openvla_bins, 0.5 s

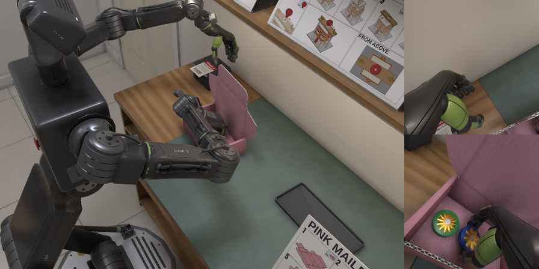R 33 3 1496, 0 70 72, 89 -32 31, 49, tips 16 13 124, 24 76 125, 6 77 125, -10 40 59, -21 40 53. L 83 -270 1497, 6 90 43, -89 24 -39, 50, tips 15 -15 124, 21 -79 125, 4 -79 125, -13 -80 122, -27 -82 109. Base. Camera 1893, -1 -70 -72

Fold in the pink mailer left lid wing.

128 128 128 128 128 128 157 127 111 129 129 140 129 128 139 130 128 127 130 128 128 128 124 170 156 127 124 124 133 128 128 128 128 128 128 128 128 128 128 128 128 128 128 128 128 128 128
